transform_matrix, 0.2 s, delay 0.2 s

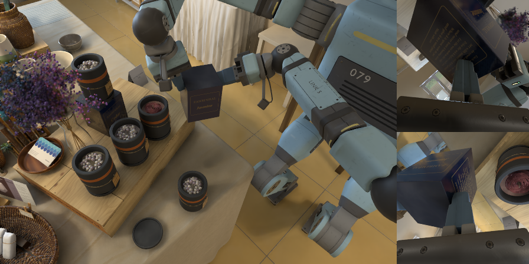R 517 -377 1064, -29 15 -95, 84 -44 -32, 0. L 410 -326 1053, 71 -60 -37, 59 20 79, 0. Camera 841 47 1515, -43 -46 -78, -75 67 2
right matrix: 0.460 0.840 -0.286 0.517 0.888 -0.436 0.147 -0.377 -0.001 -0.322 -0.947 1.064; gripper: 0.000
left matrix: 0.398 0.586 0.705 0.410 0.773 0.199 -0.602 -0.326 -0.493 0.785 -0.374 1.053; gripper: 0.000

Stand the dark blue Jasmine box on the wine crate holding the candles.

right matrix: 0.609 0.746 -0.269 0.488 0.793 -0.573 0.207 -0.416 0.001 -0.339 -0.941 1.085
left matrix: 0.530 0.609 0.591 0.403 0.687 0.100 -0.719 -0.353 -0.497 0.787 -0.366 1.074
